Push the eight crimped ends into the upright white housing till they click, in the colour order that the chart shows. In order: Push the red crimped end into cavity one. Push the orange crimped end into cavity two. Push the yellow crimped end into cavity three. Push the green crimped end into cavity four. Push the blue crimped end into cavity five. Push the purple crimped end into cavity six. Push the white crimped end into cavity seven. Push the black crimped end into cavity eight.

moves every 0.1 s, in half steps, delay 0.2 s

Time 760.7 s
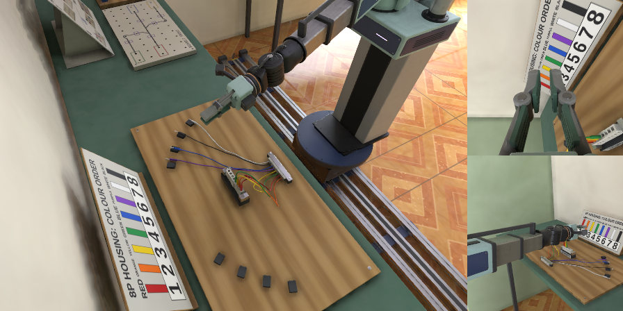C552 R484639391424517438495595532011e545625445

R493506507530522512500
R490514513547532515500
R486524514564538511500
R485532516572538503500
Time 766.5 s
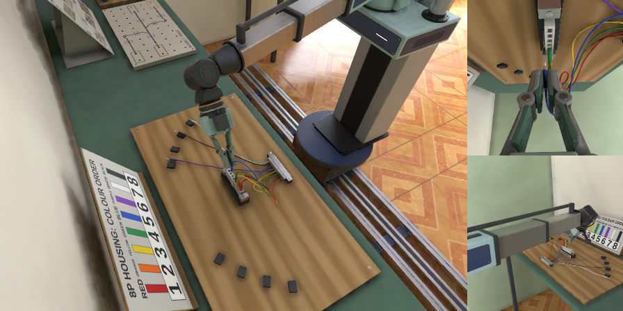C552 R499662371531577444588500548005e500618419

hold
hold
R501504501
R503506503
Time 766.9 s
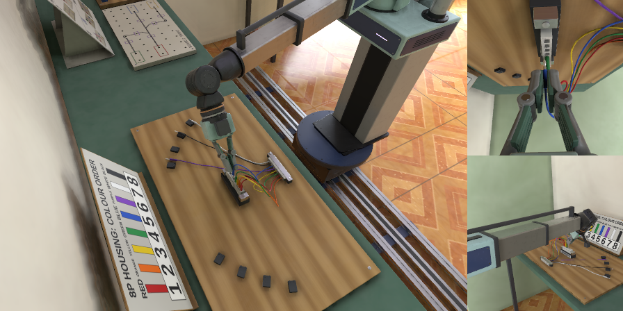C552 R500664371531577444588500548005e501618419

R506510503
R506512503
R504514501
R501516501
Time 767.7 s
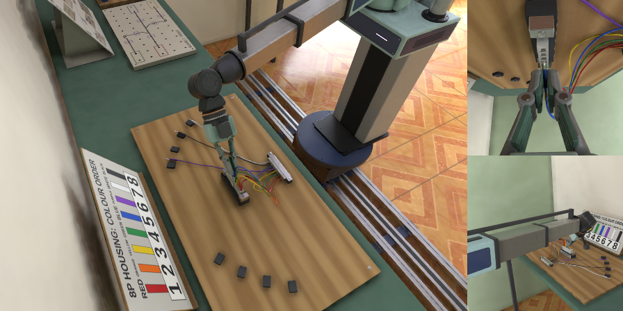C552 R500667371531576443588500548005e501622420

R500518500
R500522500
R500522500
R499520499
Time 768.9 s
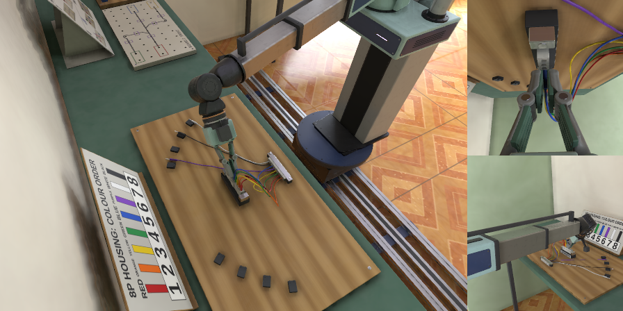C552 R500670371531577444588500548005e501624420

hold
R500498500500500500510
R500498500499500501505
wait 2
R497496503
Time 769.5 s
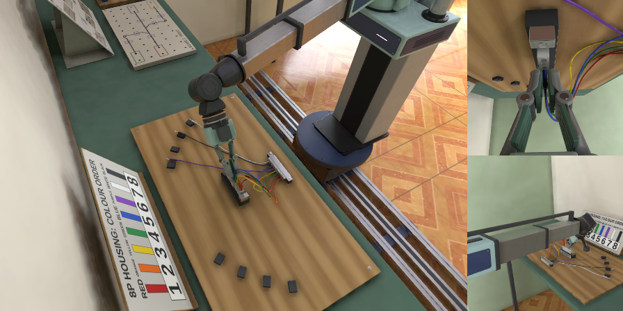C552 R500670371531577443588500548011e502623420

R492482511501500501500
R483462523507498510500
R468442539516492529500
R456432546526486550500
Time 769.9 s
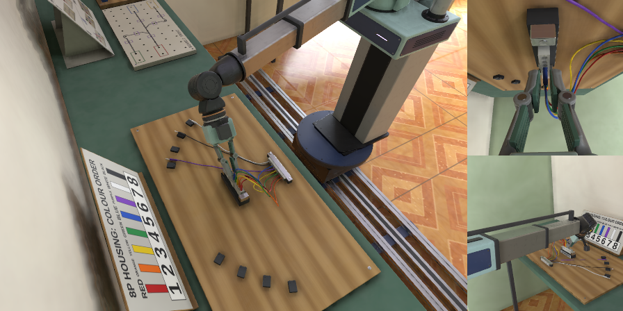C552 R499667373529577444588501548011e501621421

R446438548538480570500
R443454542548476583500
R445472534555472587500
R448484528558468587500
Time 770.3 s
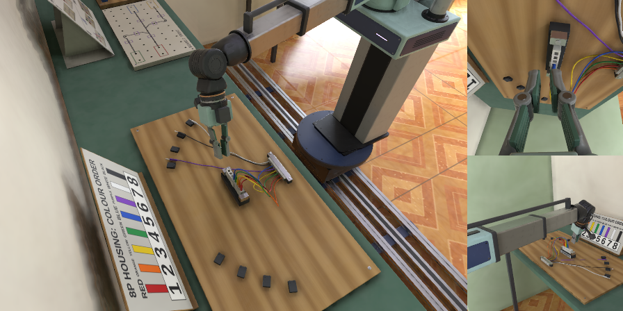C552 R490657381499594465576523561011e507605419

R451496525561466584500
R452506524564464581500
R454520522568462576500
R451534522572462572500
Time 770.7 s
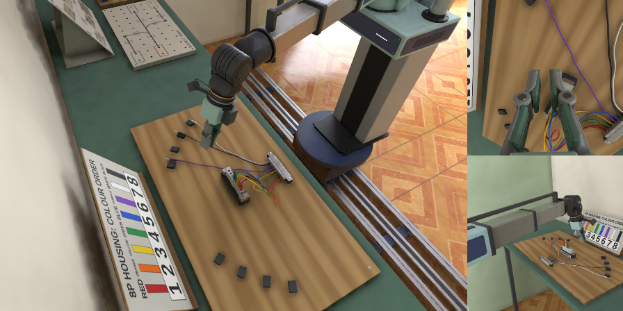C552 R482656385463592489552530580011e520603410

R447554521572464564500
R448566519563468553500
R456568514546478533500
R469556509527488518500
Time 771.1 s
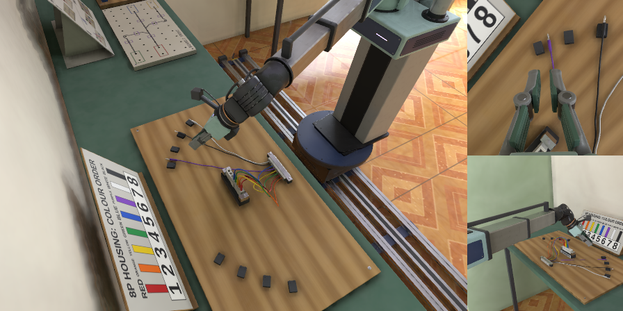C552 R474663389431572511525510596011e528620402

R483534503513496507500
hold
hold
R500502500
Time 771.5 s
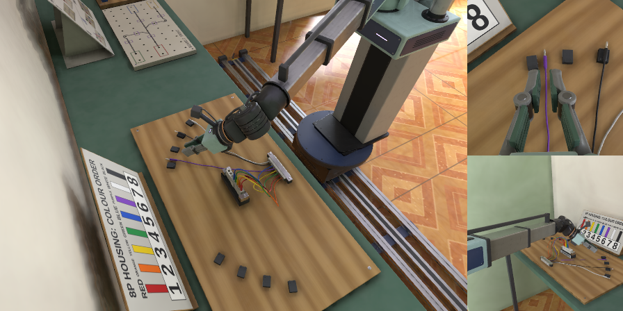C552 R470670390425564515520500598011e528630400

hold
hold
hold
R493514502500498497500
R485530505498496493500
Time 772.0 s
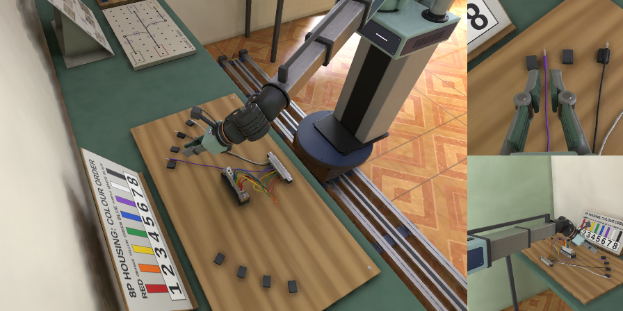C552 R470670390425564515520500598011e528630400

R470546508500496492500
R463554509498498493500
R466548506
R476536505500500497500
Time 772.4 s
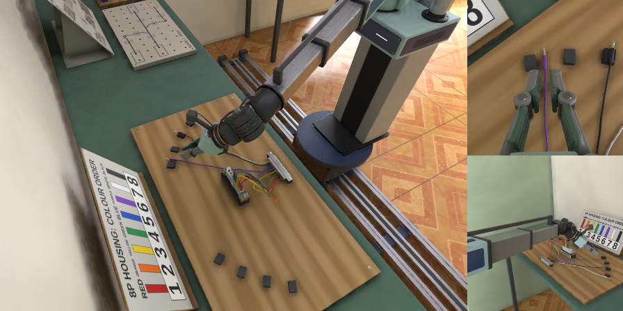C552 R466676390427567514518500598011e523634402

R487522502
R494514500
hold
hold
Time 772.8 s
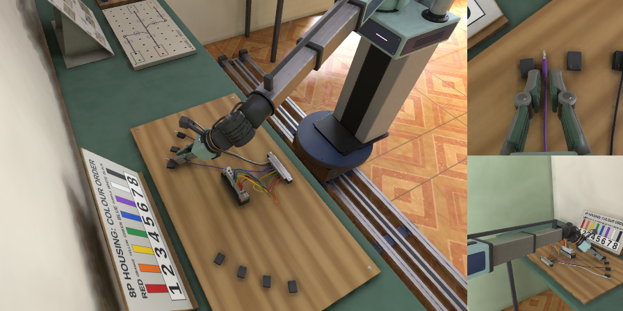C552 R463681391428568514518499598011e519638402

R500500500500500500489
hold
hold
hold
R501500501
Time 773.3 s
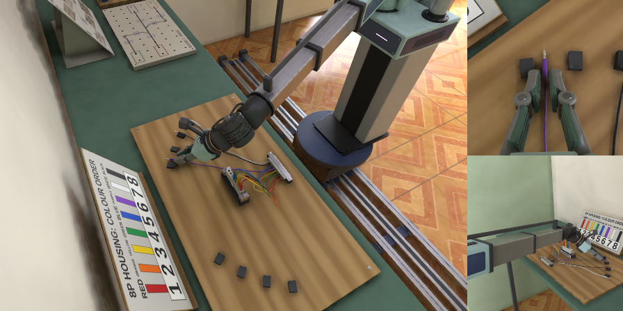C552 R462682391428568514518499598001e519638402

R500500506
R502500510
R503500514
R503500514
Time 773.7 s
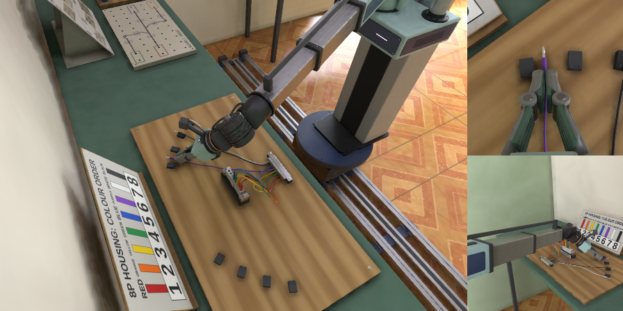C552 R463682392428568514518499598001e519638402

R503500511
R500500506500500500510
hold
hold
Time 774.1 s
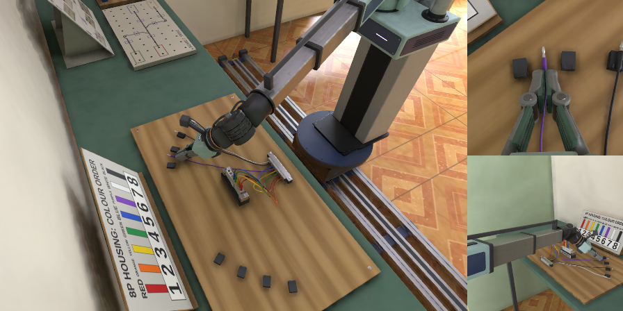C552 R463682394428568514518500598001e520638404

hold
hold
hold
hold
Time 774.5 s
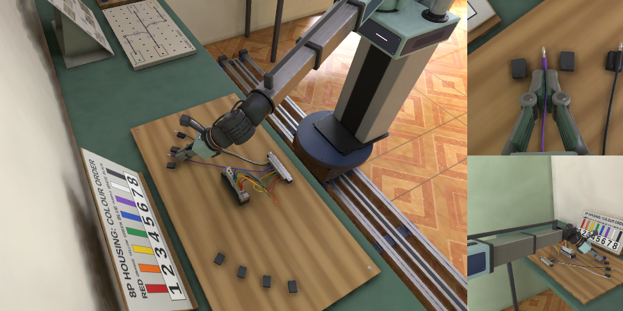C552 R463682394428568514518500598002e520638404

hold
hold
R493502502
R486502503
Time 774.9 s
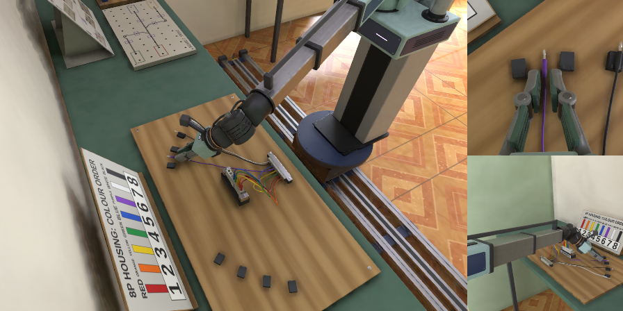C552 R463682394428568514518500598011e520638404

R479502505
R477502506
R485500505
hold
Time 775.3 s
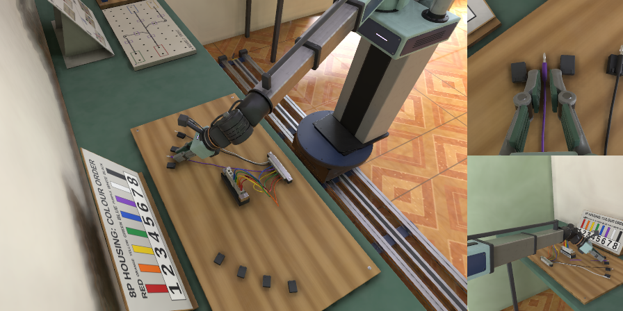C552 R461682394428568514518500598011e517639405

R497500500
R499500499500500500489
hold
R500500500
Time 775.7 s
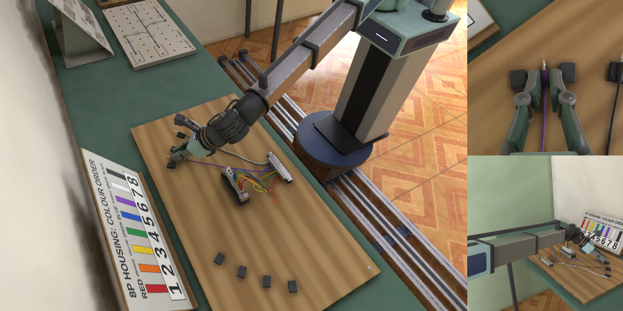C552 R459682394428568514518500598011e516639405

hold
hold
hold
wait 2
R500490500
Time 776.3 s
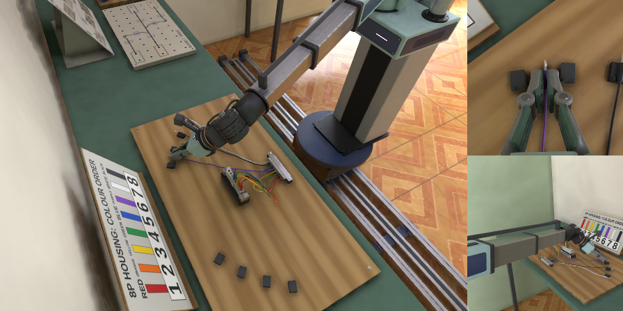C552 R459682394428568514518500598005e516639405

R501476499499500499500
R506444497493504496500
R511414494486508492500
R522388488470518479500
R532380481454526467500
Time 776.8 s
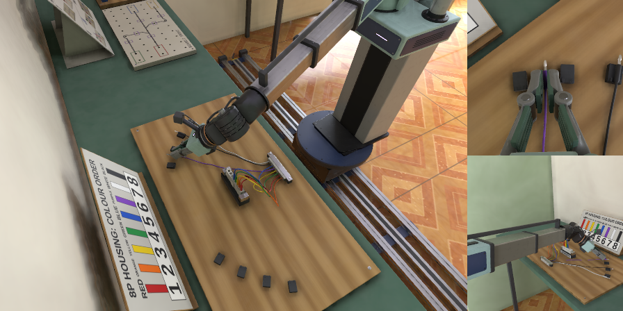C552 R459677394429569513519501598005e516631405

R545388474441534454500
R555404469432538446500
R563426463431540436500
R566444461431538431500
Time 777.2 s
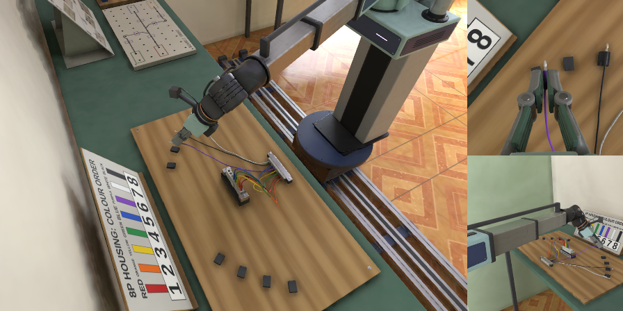C552 R465658391445584503536520591005e513607408

R570458456435536426500
R573470453439534422500
R580486449442532416500
R584502447447528413500
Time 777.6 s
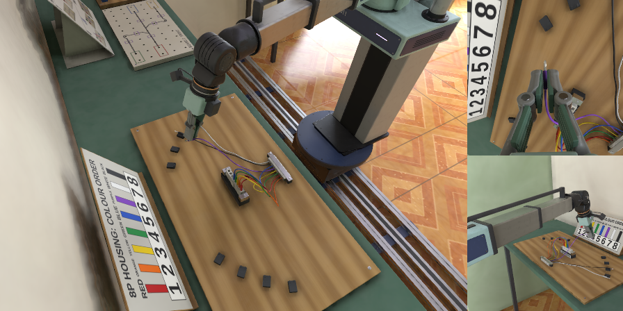C552 R476648385479595477565531569005e505595416

R584534450453522419500
R578564453463516429500
R562586468476510450500
R543588478485504469500
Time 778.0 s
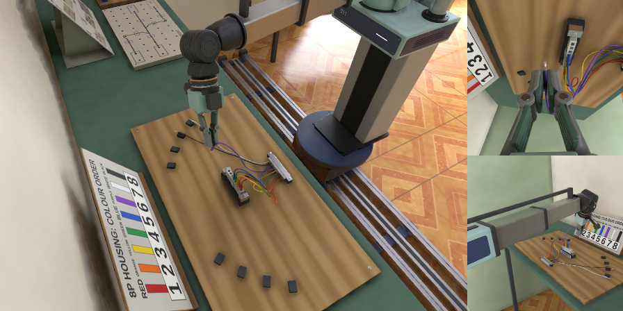C552 R490650377517586451585512551005e499604421

R525570491
R514546497497500494500
hold
R503508500
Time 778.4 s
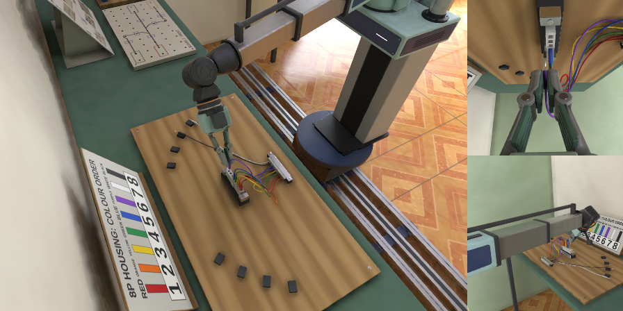C552 R498663373530577443588500548005e499618422

hold
hold
R500504500
R504506501
R506510503
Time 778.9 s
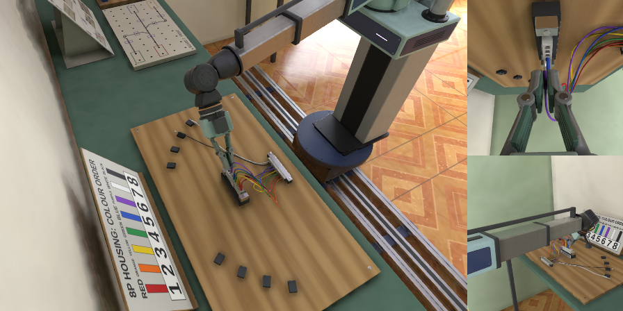C552 R498664373531577444588500548005e499619421

R507512501
R504514501
R501514501
R500514500
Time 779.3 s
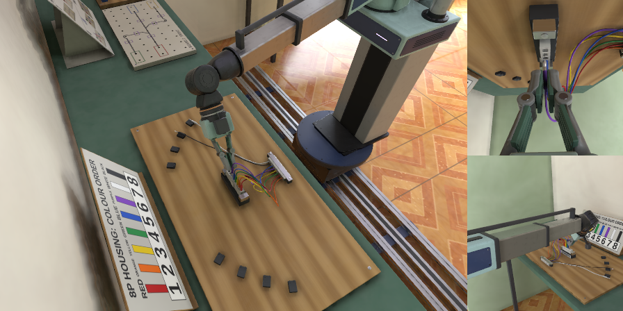C552 R499666373531577444588500548005e500620422

R500516500
R500518500
R500520500
R500518500
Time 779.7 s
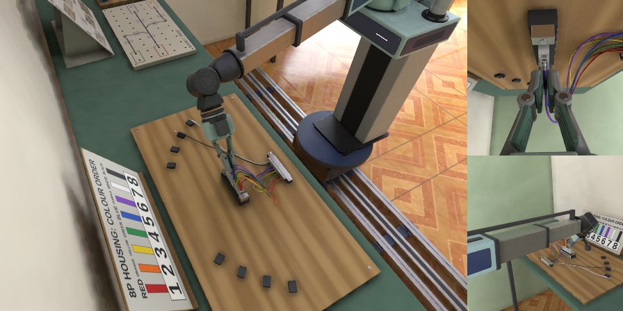C552 R499668373531576443588500548005e500622422

R500524500
R500526500
hold
R500516497
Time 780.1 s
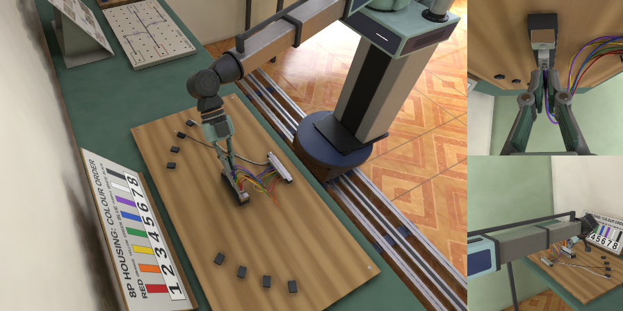C552 R499670374531576442588500548005e500624422

R500506497
R500502497
R500498497
hold
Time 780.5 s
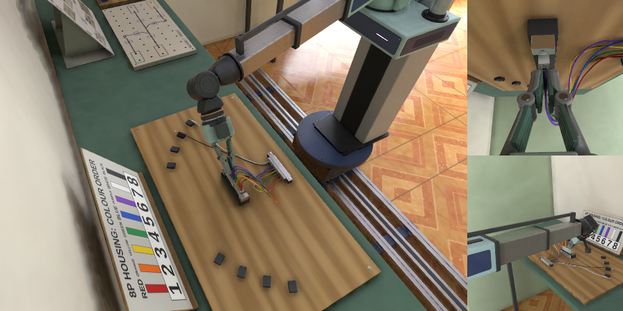C552 R499670374531576443588500548005e500624422

hold
hold
R500498500
hold
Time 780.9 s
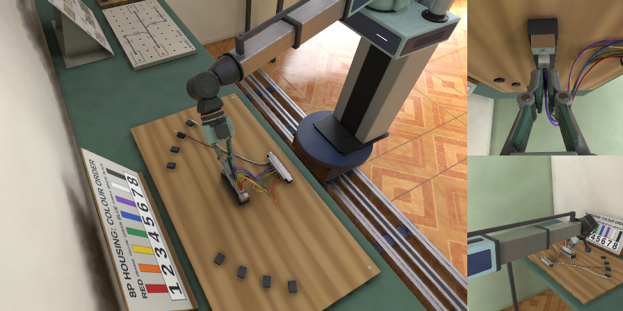C552 R499670374531577444588500548005e500624422

hold
R500498500500502500510
R500498500500502500505
hold
R500500500
hold
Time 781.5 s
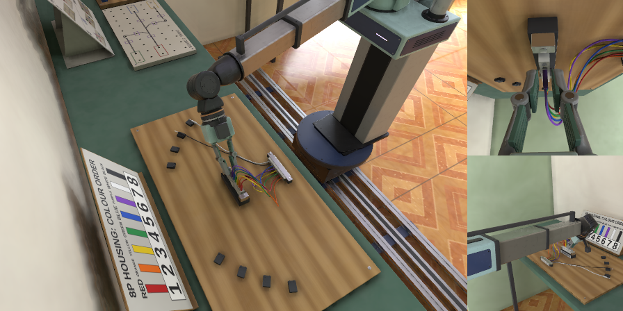C552 R499670373530577444588500547013e500623422

hold
R499498501
R496486510501498501500
R488468524506498506500
R477446550516496518500
R469434573530494532500
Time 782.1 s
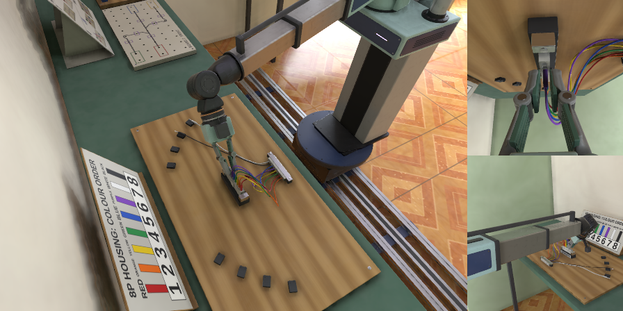C552 R499669374530577444588500547011e500621423

R465436591548490549500
R464448598562488560500
R467466598571488565500
R468480594575488566500
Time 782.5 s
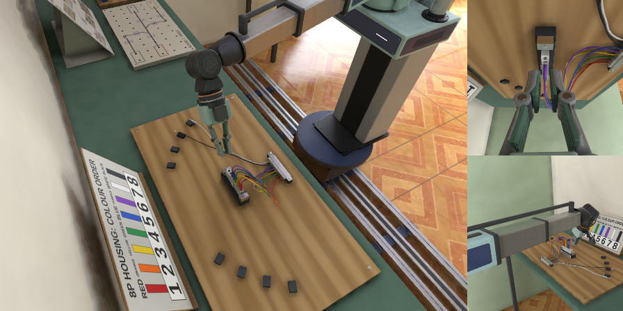C552 R493658388512593464584510553011e505605425

R471494591578488566500
R473504588580488564500
R475518590582488562500
R472532590585488559500
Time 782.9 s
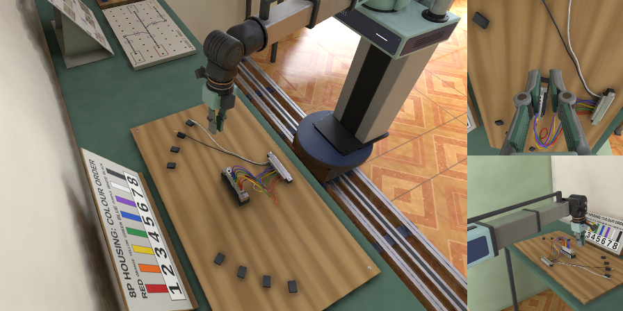C552 R488656402480598500576515563011e518601419

R469552587580488552500
R470564577572490541500
R473566557551494527500
R479556536531498514500
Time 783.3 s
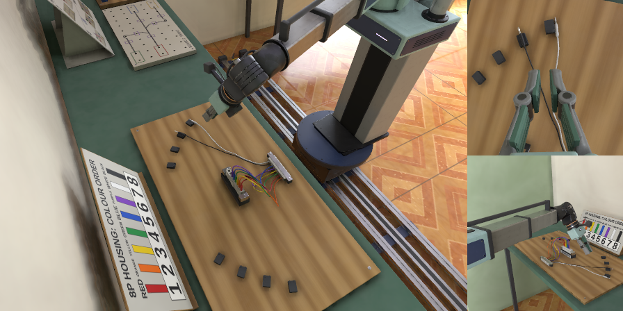C552 R483661416449577538567508573011e528618413

R488536519
hold
hold
R500502500
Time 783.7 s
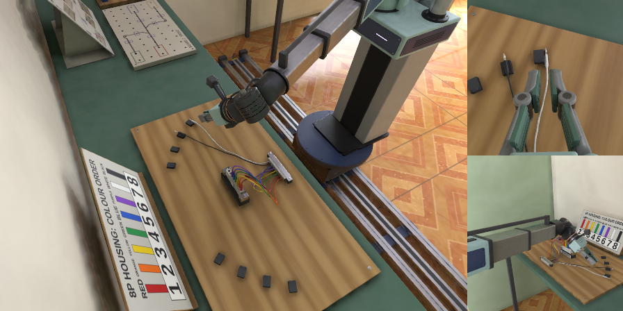C552 R479670423442564550566500575011e528629413

hold
hold
R496508504499498499500
R489522514497496494500
R478538526496494493500
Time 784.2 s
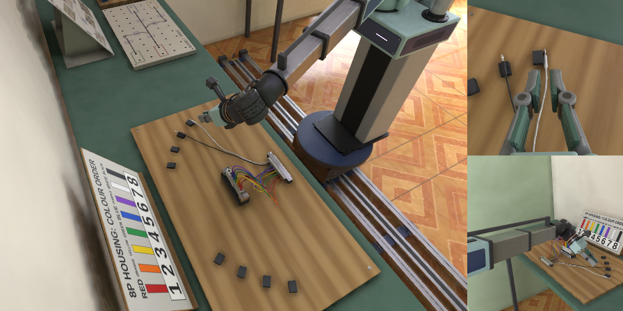C552 R479671423442565550565500576011e528630413

R468552533496494493500
R468552530
R475542523
R485528513
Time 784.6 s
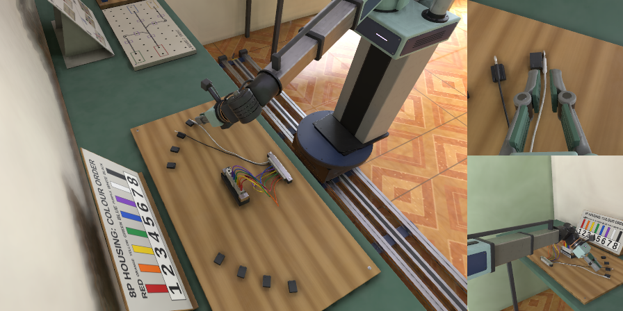C552 R474679428443568547563499577011e524635419

R493520507
R497512503
R499504501
hold
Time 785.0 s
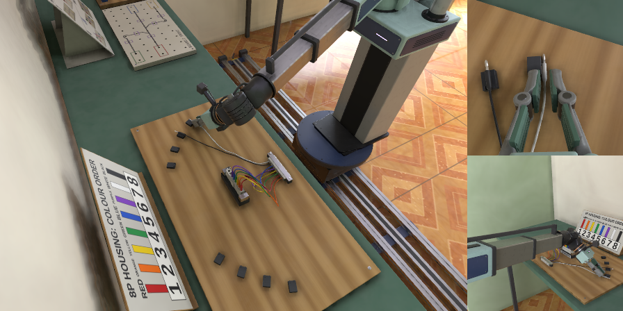C552 R473682429443568547563500578011e522638420

R500498500500498500489
hold
hold
hold
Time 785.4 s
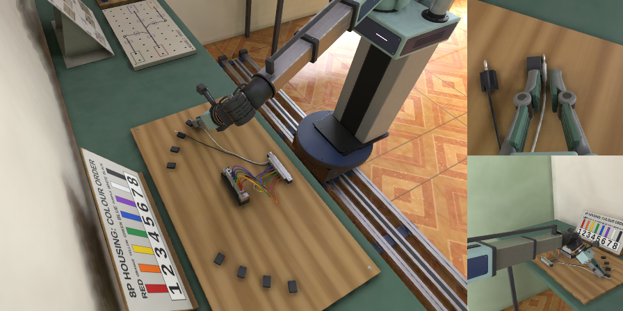C552 R473682429443568546563500578007e522638421

hold
R506500506
R512500514
R517500519
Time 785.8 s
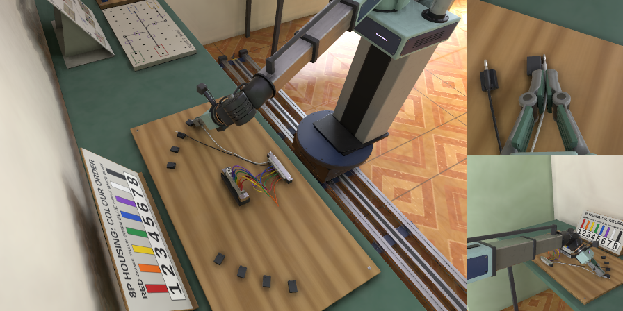C552 R473682429443568546562500578002e522638421

R516498521
R510500513
R504500507500500500510
R501502501500500500509
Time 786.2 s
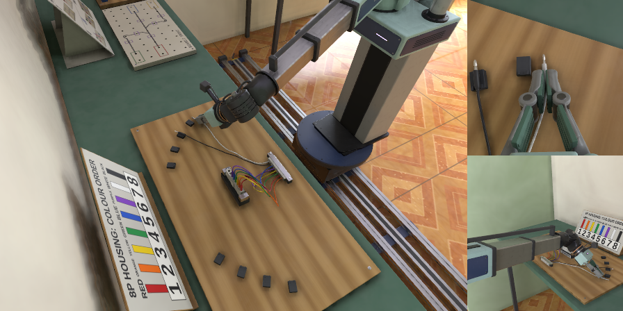C552 R475682433443568546562500578002e525638424

hold
hold
R500500500
R496500504
